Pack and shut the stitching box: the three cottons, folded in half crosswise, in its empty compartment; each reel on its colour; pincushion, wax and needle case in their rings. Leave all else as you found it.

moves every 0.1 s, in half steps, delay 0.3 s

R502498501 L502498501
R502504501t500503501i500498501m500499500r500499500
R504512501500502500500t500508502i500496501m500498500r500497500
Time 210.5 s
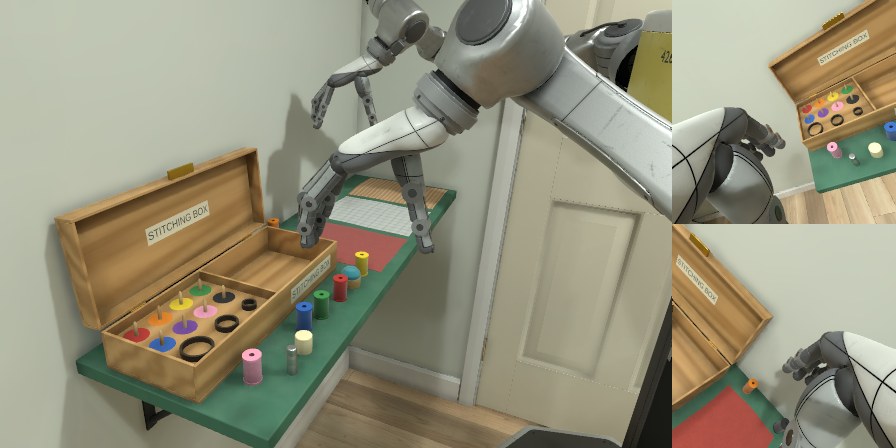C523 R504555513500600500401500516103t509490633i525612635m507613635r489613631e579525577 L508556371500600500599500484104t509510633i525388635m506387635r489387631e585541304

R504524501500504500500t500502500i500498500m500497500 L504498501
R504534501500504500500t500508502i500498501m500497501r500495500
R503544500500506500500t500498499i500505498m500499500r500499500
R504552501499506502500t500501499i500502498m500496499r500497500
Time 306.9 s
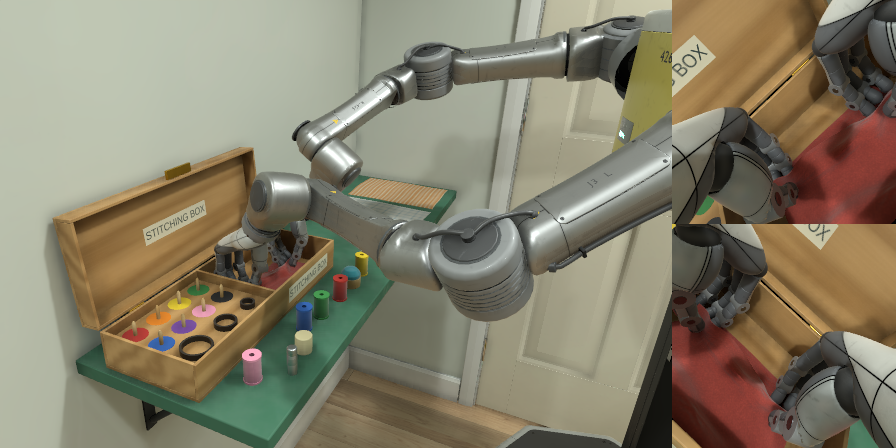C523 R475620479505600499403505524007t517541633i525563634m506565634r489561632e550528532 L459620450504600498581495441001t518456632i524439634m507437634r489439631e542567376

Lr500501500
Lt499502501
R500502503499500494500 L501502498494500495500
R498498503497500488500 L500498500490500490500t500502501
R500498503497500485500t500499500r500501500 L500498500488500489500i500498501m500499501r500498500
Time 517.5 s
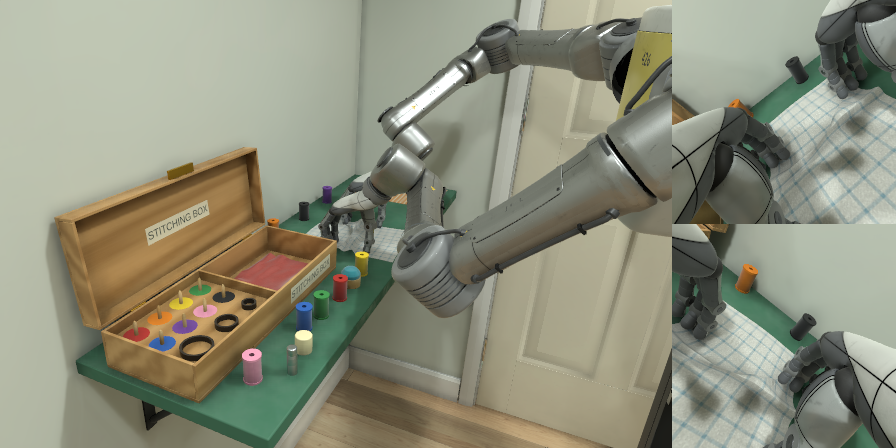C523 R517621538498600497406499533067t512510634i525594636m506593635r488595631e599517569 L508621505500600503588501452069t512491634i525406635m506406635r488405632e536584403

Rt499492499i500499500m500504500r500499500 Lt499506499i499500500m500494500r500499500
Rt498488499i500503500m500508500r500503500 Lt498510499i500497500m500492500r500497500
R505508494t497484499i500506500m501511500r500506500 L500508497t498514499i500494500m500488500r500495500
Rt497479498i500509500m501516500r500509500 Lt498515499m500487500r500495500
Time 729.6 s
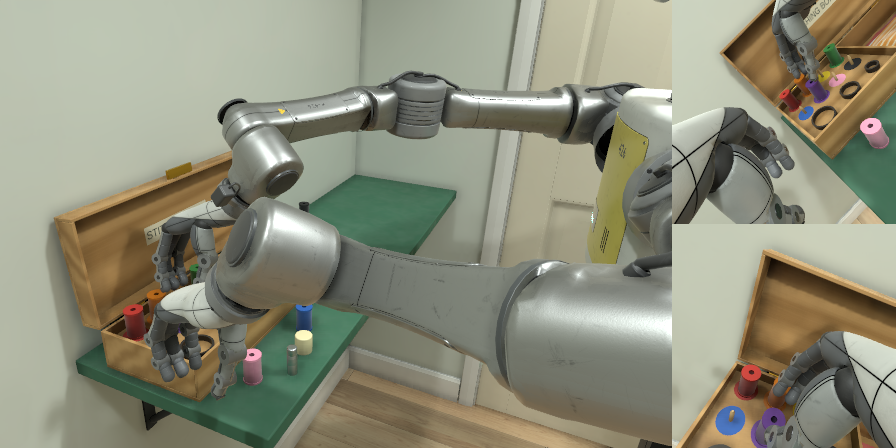C523 R442596410485596477411497546031t515527634i525575636m507574635r489575632e534537472 L462596361490599500579508440038t514476634i525423635m507422635r489421632e547529283

R512492511t500499500r500501500
R520488523t500498500i500501499m500502500r500502500
R530482540
R538480552500502500500i500502500e505486569
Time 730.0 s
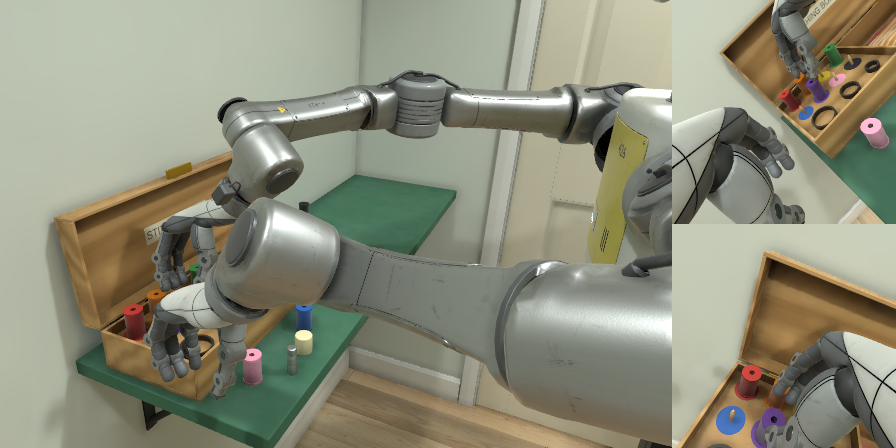C523 R443596410485596477411497545031t515527634i525575636m507574635r489575632e534537474 L462596361490599500579508440038t514476634i525423635m507422635r489421632e547529283

R543482566500510500500t500499500e507490573
R543486576500518500500t500499500m500501500r500501500e509484567
R541492584501524498500e511482561
R537496586501526498500t500499500i500501500e512484554
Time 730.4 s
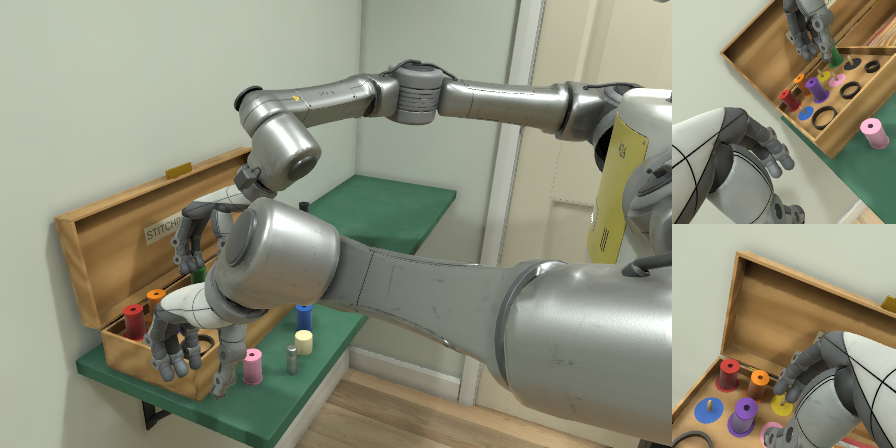C523 R450592421483596477412496548034t514525634i525576635m507576635r489577632e535533489 L462596361490599500579508440038t514476634i525423635m507422635r489421632e547529283

R536498588501528498500e514490554
R535498589501530498500t500499500m500501500r500501500
R535500589504530498500
R538500589504530498500t500499500i500501500
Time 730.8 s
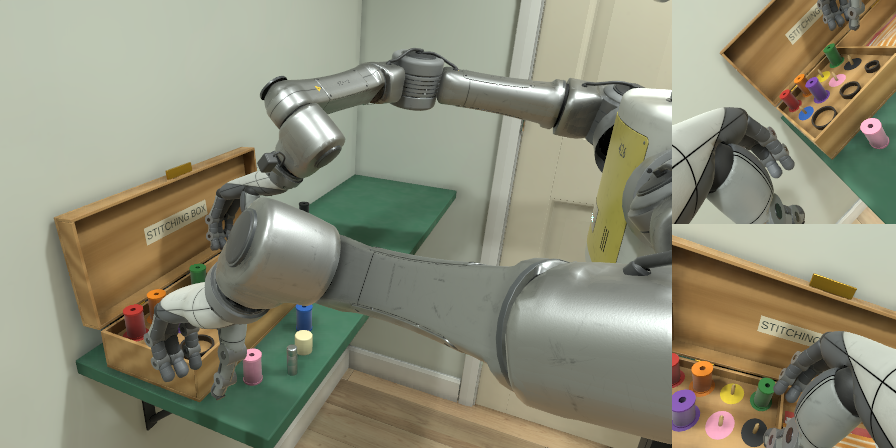C523 R457591439479596481423496563036t514524634i525577635m507577635r489578632e538529503 L462596361490599500579508440038t514476634i525423635m507422635r489421632e547529283

R538498589501530498500
R535500589501530498500t500499500
R535500589503530500500
R536500588503530500500m500501500r500501499
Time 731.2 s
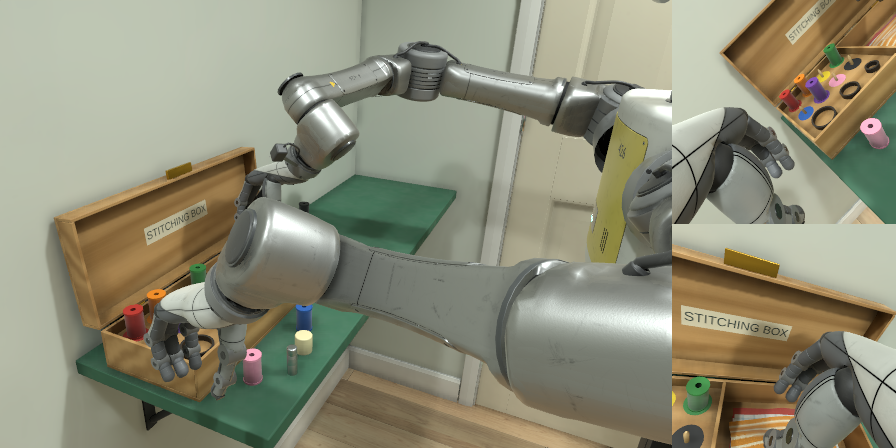C523 R465591457475596486438495579038t514524634i525578635m507578635r488579632e543526514 L462596361490599500579508440038t514476634i525423635m507422635r489421632e548529283

R536498588503530500500
R535500589501530498500t500499500i500501500r500501500
R535500589501530498500
R532500590503530500500
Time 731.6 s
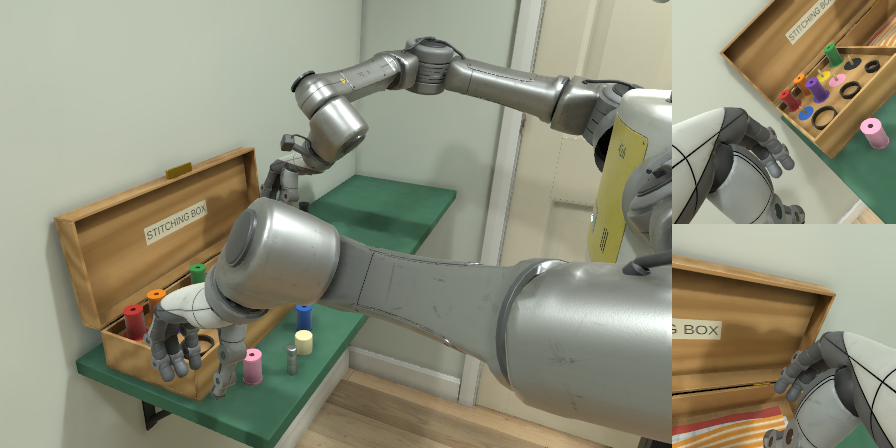C523 R471591476472596493456494590039t514523634i525578635m507579635r488579631e548524524 L462596361490599500579508440038t514476634i525423635m507422635r489421632e548529283

R528502589501528498500
R522506590501526498500
R518508592501526498500
R517508593500526497500
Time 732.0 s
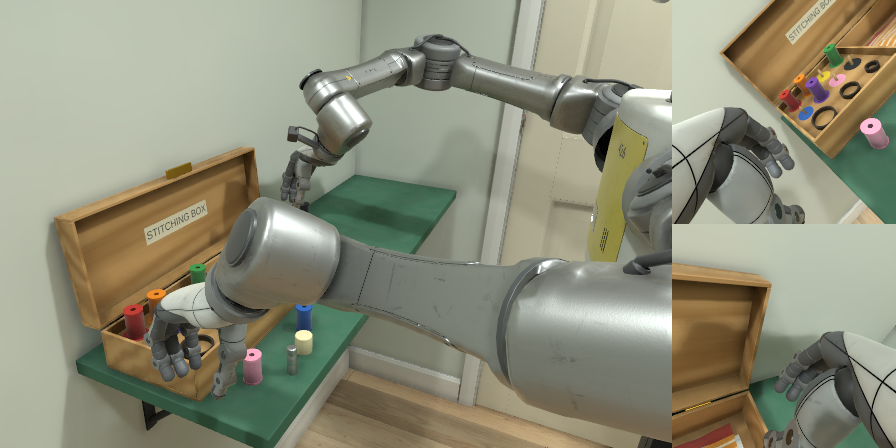C523 R478591495472596500476493597040t514522634i525579635m507579635r488580631e554524533 L462596361490599500579508440038t514476634i525423635m507422635r489421632e548529283

R517508593500526497500
R517508593501526498500
R516508591500524500500
R515508589500524500500
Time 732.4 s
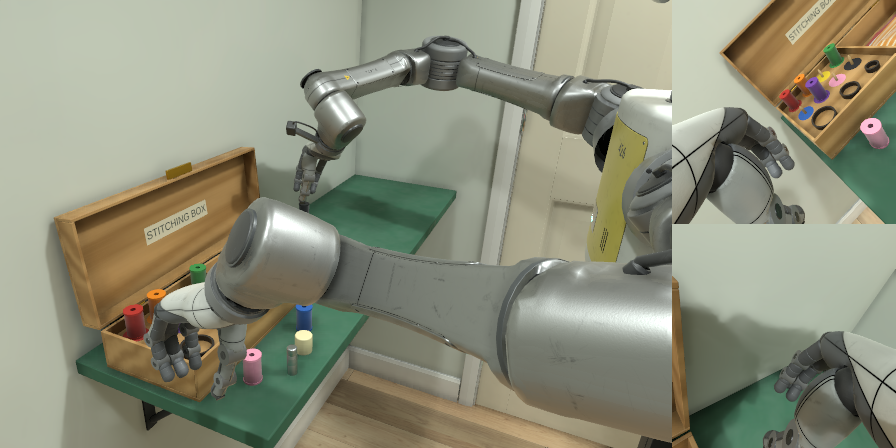C523 R481593515473596505495494600040t514522634i525579635m507579635r488580631e560525541 L462596361490599500579508440038t514476634i525423635m507422635r489421632e548529283

R509516587500520500500
R500524583501516498500
R492528570
R487530553
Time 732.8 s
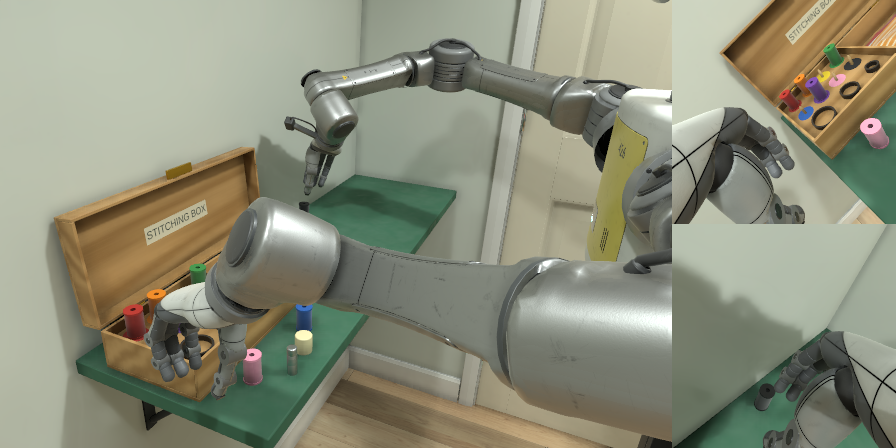C523 R484596534475596509512494599040t514522634i525579635m507579635r488580631e565527547 L462596361490599500579508440038t514476634i525423635m507422635r489421632e548529283

R486526537
R490522523
R496528512
R500534503
